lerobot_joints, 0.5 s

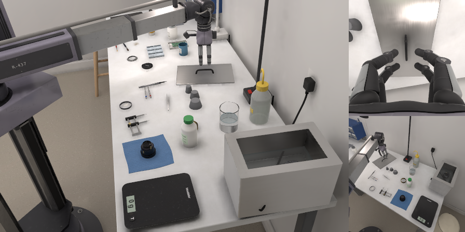R joints -64 199 199 0 -90 -58, 441 787 79, 0 0 -100, -53 85 0, 34, tips 18 -25 147, 18 25 147, -18 25 147, -18 -25 147. Torso joints 775. Camera 1166 -395 854, -49 62 -62, 82 57 -7
{"j1.pos": -63.6, "j2.pos": 199.0, "j3.pos": 199.0, "j4.pos": 0.0, "j5.pos": -89.9, "j6.pos": -58.4, "grip.pos": 27, "thumb_x.pos": 18.0, "thumb_y.pos": -25.3, "thumb_z.pos": 146.9, "index_x.pos": 18.4, "index_y.pos": 25.0, "index_z.pos": 146.9, "middle_x.pos": -18.4, "middle_y.pos": 25.3, "middle_z.pos": 146.8, "ring_x.pos": -18.4, "ring_y.pos": -24.9, "ring_z.pos": 146.6, "t1.pos": 774.7}

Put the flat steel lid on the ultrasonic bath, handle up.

{"j1.pos": -63.6, "j2.pos": 199.4, "j3.pos": 199.4, "j4.pos": 0.0, "j5.pos": -89.9, "j6.pos": -58.4, "grip.pos": 27, "thumb_x.pos": 18.0, "thumb_y.pos": -25.0, "thumb_z.pos": 147.2, "index_x.pos": 18.4, "index_y.pos": 24.9, "index_z.pos": 146.9, "middle_x.pos": -18.4, "middle_y.pos": 25.2, "middle_z.pos": 146.9, "ring_x.pos": -18.4, "ring_y.pos": -25.4, "ring_z.pos": 146.9, "t1.pos": 741.6}
